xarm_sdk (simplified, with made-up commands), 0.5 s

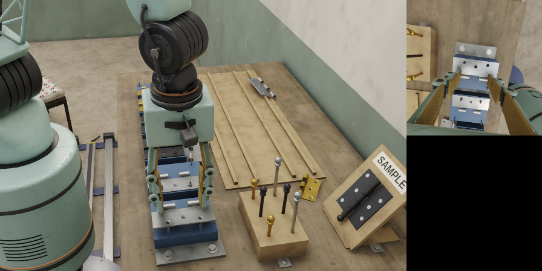R -255 -375 82, 2 -1 -100, 0 100 -1, 75. Base. Camera -881 -303 659, 82 -15 -56, -18 -98 1
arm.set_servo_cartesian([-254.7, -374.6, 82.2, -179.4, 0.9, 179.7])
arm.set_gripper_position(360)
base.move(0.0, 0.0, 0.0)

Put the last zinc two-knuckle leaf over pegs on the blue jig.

arm.set_servo_cartesian([-257.5, -374.7, 81.4, -179.9, 0.0, 180.1])
arm.set_gripper_position(313)
base.move(-0.1, -0.1, 0.0)
